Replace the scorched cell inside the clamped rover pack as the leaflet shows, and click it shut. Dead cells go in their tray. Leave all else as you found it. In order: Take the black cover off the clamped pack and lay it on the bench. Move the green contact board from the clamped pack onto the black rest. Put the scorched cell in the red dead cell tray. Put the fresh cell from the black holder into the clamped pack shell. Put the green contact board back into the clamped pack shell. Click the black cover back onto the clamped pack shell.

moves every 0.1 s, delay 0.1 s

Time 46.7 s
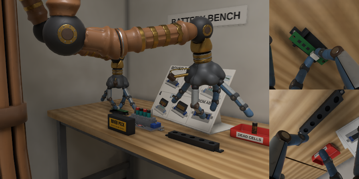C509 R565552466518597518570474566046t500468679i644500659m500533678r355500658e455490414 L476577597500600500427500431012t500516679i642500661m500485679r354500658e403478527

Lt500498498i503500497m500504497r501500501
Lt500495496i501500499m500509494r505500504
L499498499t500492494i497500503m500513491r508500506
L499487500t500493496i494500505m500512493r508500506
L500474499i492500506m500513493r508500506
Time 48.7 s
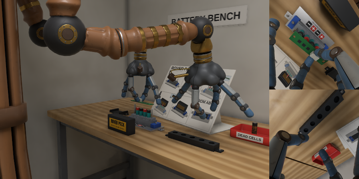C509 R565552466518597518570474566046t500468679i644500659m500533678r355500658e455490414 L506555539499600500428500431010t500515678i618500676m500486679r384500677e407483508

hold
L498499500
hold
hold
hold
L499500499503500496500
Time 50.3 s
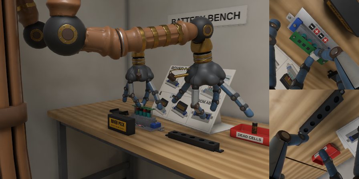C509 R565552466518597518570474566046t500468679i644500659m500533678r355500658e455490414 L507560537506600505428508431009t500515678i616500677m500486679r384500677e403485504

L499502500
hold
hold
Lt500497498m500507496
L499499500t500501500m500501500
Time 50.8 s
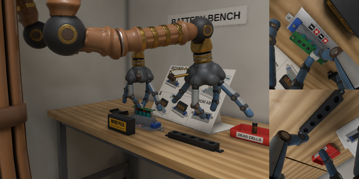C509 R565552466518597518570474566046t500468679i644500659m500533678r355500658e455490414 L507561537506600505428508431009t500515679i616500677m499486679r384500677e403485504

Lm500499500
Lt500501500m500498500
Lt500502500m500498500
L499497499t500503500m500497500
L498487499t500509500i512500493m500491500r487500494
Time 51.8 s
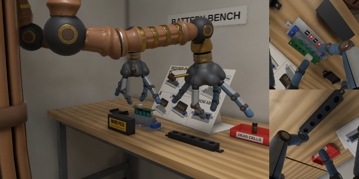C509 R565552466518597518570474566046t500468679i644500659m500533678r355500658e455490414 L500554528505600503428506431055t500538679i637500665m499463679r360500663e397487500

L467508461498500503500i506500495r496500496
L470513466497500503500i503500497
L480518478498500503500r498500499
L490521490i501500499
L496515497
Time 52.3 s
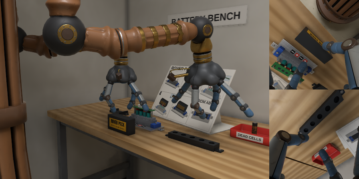C509 R565552466518597518570474566046t500468679i644500659m500533678r355500658e456490414 L486561512500600500428500431066t500543679i645500658m499457679r354500657e384490491

Li501500500
hold
hold
hold
hold
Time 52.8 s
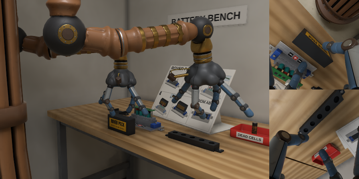C509 R565552466518597518570474566046t500468679i644500659m500533678r355500658e456490414 L486563511500600500428500431066t500543679i646500657m499457679r354500658e383490491

L499505500t500495500m501505500
L499511500
L499514500t500495500m500505500
L499515500t500495500m500505500
L499514500t500495500m500505500
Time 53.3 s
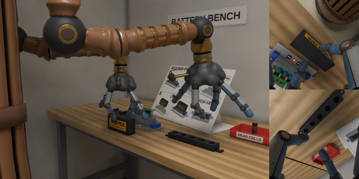C509 R565552466518597518570474566046t500468679i644500659m500533678r355500658e456490414 L486568511500600500428500431056t500537679i646500658m500462679r354500658e384490491

L498512500t500495500m500505500
L498507500t500495500m500505500
Lt500495500m500505500
L498499500500499499500t500495500m500505500
Lt500495500m500506500
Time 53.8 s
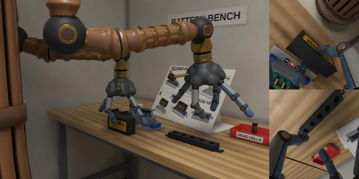C509 R565552466518597518570474566046t500468679i644500659m500533678r355500658e456490414 L486573511500600500428500431041t500529679i646500658m500469679r354500658e384490491

Lt500495500m500506500
Lt500496498m500508497
Lt500487493i496500503m500520489r504500503
Lt500479487i492500506m500531480r508500506
L500497500t500476486i492500507m500533479r508500506
L500487500t500476486i492500506m500533479r508500506
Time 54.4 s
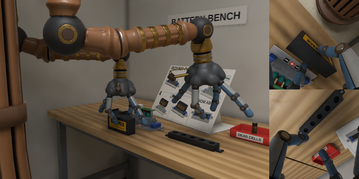C509 R565552466518597518570474566046t500468679i644500659m500533678r355500658e456490414 L485573511500600500428500430034t500526679i642500661m500473679r358500661e383490491

L499474499i492500506r508500506
L499460500i491500506r508500505
L501451502i497500502r508500505
L510452511r508500505
L521460520r508500505
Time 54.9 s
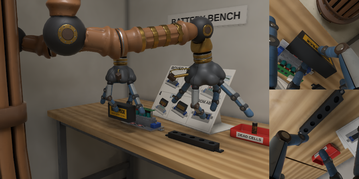C509 R565552466518597518570474566046t500468679i644500659m500533678r355500658e455490414 L486557512501600500428501430033t500526678i626500673m500473678r370500669e383490491

L531475530r509500505
L537488535r509500504
L539495537
L535498535
L522508523
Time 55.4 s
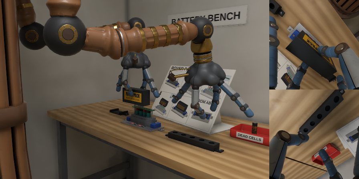C509 R565552466518597518570474566046t500468679i644500659m500533678r355500658e456490414 L503545528500600500428500430033t500526678i626500673m500473678r383500676e402485503

L509517510
L501513502
L499503500
hold
hold
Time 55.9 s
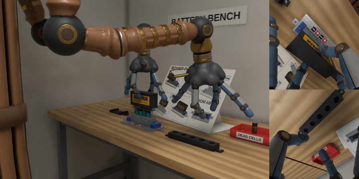C509 R565552466518597518570474566046t500468679i644500659m500533678r355500658e455490414 L510550534500600500428500430033t500526678i626500673m500473678r384500676e409482507

L498502501
L498504501499500500500
L498504500
L498504499
L498507499
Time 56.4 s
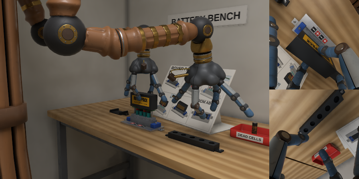C509 R565552466518597518570474566046t500468679i644500659m500533678r355500658e455490414 L510552535500600499428499430033t500526678i626500673m500473678r384500676e409482507

L498509500
L499511500
L499512500
L499511500
L498509499
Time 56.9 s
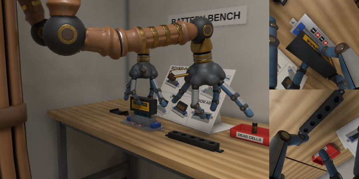C509 R565552466518597518570474566046t500468679i644500659m500533678r355500658e455490414 L510558535500600499428499430033t500526678i626500673m500473678r384500676e409482507

L499506499
L499504500
hold
L499500501
L498501500
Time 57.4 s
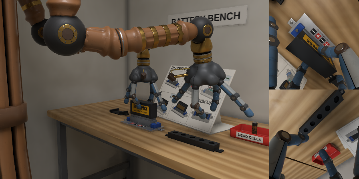C509 R565552466518597518570474566046t500468679i644500659m500533678r355500658e455490414 L510561535500600499428499430033t500526678i626500673m500473678r384500676e409482507

L497501498
hold
L498502499
L500501501
L500500501
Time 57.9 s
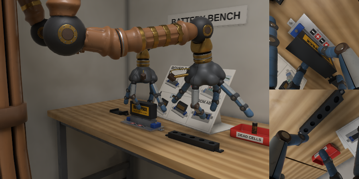C509 R565552466518597518570474566046t500468679i644500659m500533678r355500658e455490414 L509562534500600499428500430033t500526678i626500673m500473678r384500676e409482507

L500500501
hold
L499500500
L498501499
hold
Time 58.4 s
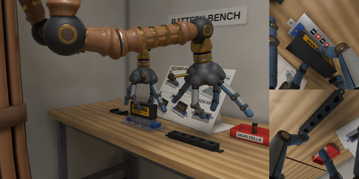C509 R565552466518597518570474566046t500468679i644500659m500533678r355500658e455490414 L510563535500600499428499430033t500526678i626500673m500473678r384500676e410482507

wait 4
L498499500
hold
L498499500
hold
hold
L499501500
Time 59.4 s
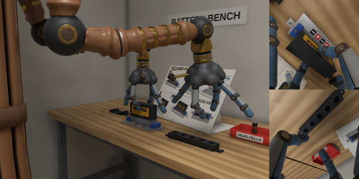C509 R565552466518597518570474566046t500468679i644500659m500533678r355500658e455490414 L509563534500600499428500430033t500526678i626500673m500473678r384500676e409482507

L499502500
L499503500
L498504500
L498505500
L498505500
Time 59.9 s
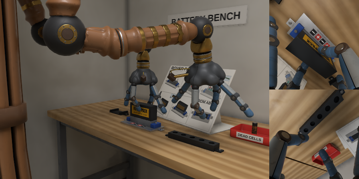C509 R565552466518597518570474566046t500468679i644500659m500533678r355500658e455490414 L510564534500600499428500430033t500526678i626500673m500473678r384500676e409482507

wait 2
L498503500
L498501500
L498499500
L498497500
hold
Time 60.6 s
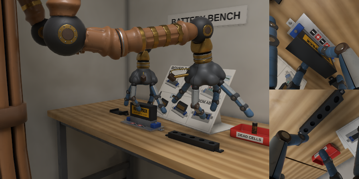C509 R565552466518597518570474566046t500468679i644500659m500533678r355500658e455490414 L510564534500600499428499430033t500526678i626500673m500473678r384500676e409482507

hold
L498498500t500487494i502500499m500517492
L498499500t500501500i501500500m500501500
Lm500499500
Lt500501500m500499500
Lt500501499m500499499
